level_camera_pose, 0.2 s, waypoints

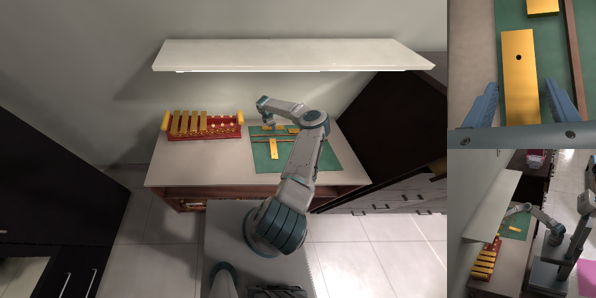R 341 746 701, 50 86 2, 4 0 -100, 53. Base. Camera 775, 0 82 57, 100 0 0
R585687425550586502504500400053 B500500500

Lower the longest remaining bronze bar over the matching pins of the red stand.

R585688425550586502504500400053
